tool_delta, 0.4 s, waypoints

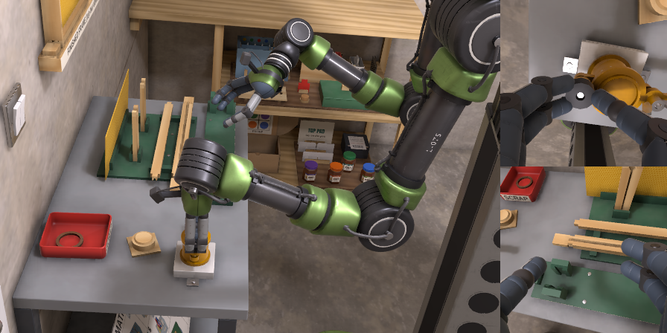R 3 739 1288, -74 64 -20, -26 0 97, 70, tips 0 -44 146, 12 43 146, -12 42 147. L -38 826 940, 0 100 0, -9 0 100, 15, tips 0 16 143, 12 -17 145, -12 -17 145. Base. Camera 920, 5 57 82, 100 -8 0

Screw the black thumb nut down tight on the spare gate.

R500500500500500500501t500499500i500501500m500500500 L500499500500500501508t500505501i500495501m500495501 B500500500
